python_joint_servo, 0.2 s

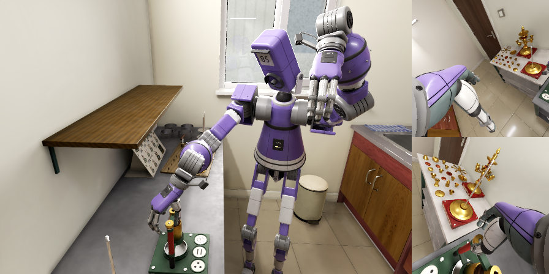R joints 86 17 -36 52 13 -81 49, 705 -256 214, 0 0 -100, 82 -57 0, 45, tips 15 15 125, 24 75 125, 6 75 126, -10 41 66. L joints 131 12 -42 54 48 -112 26, 585 121 621, 0 0 -100, -100 0 0, 96, tips 15 12 123, 21 -106 124, 4 -106 125, -13 -107 122. Torso joints 472. Base. Camera 1231 104 783, -85 -36 -38, -39 92 0
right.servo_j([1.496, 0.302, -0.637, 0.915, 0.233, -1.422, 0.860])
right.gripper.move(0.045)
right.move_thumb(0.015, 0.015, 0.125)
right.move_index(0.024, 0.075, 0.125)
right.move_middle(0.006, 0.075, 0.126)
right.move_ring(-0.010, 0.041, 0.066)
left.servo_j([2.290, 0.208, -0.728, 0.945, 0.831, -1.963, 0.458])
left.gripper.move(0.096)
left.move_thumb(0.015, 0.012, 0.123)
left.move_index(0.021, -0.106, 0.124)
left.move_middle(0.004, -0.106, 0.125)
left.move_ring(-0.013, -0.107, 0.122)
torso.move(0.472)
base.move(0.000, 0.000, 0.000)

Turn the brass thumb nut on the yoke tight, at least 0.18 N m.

right.servo_j([1.557, 0.255, -0.641, 0.757, 0.224, -1.342, 0.835])
right.gripper.move(0.027)
right.move_thumb(0.018, 0.023, 0.125)
right.move_middle(0.006, 0.076, 0.126)
right.move_ring(-0.010, 0.041, 0.065)
left.servo_j([2.290, 0.206, -0.729, 0.943, 0.831, -1.963, 0.458])
